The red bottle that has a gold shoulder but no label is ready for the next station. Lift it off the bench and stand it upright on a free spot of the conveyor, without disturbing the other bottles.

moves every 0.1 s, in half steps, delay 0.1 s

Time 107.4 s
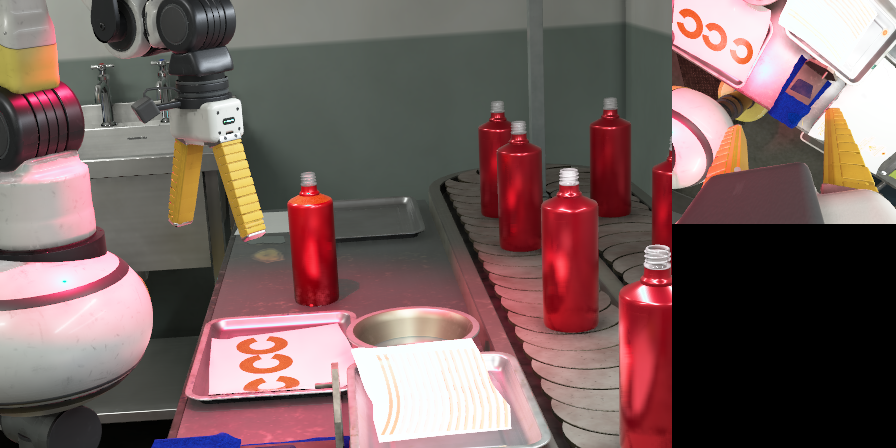C515 R458591587500600500571500430111e388469643

hold
R500504500
R500514500e500514500
R500528500e499530502
R500542500e499544502
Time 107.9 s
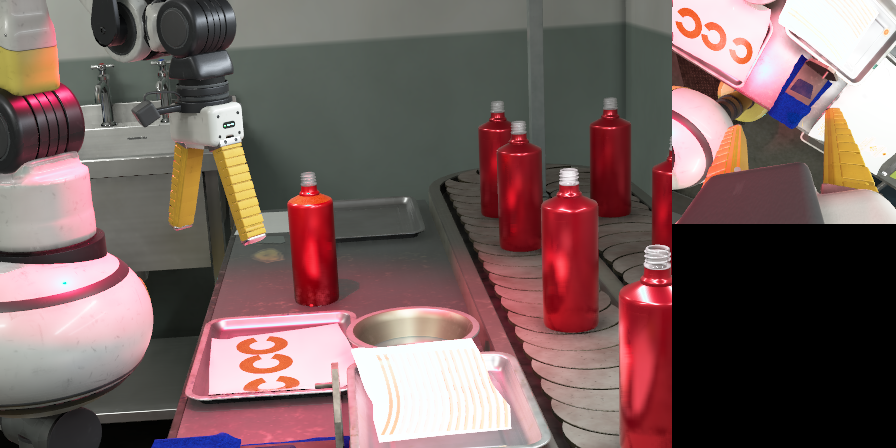C515 R458593587500600500571500430111e389469643

R500550500e504546498
R500556500e508546494
R500550500e505544497
R500544500e501544498
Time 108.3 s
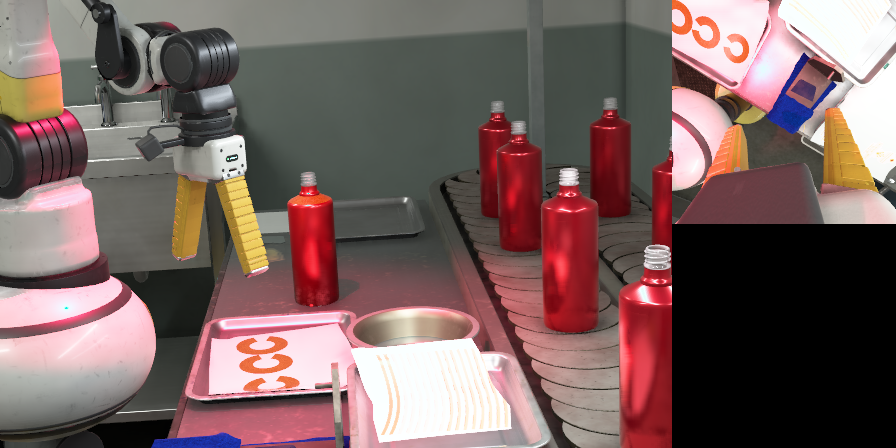C515 R458604587500600500571500430111e389478642

R500542500e499544502
R500548500e501546498
R500544500e500544500
R500542500e499544502
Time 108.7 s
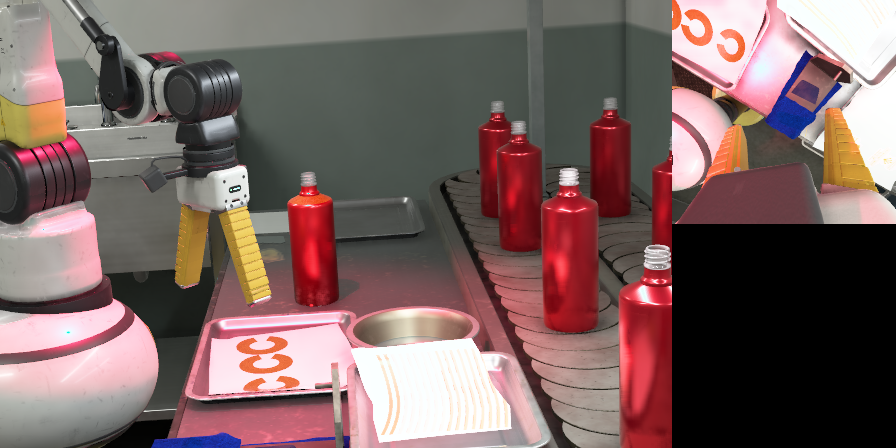C515 R458613587500600500571500430111e390488642

R500542500e499544502
R500544500e499544502
R500542500e499544502
R500534500e493542505
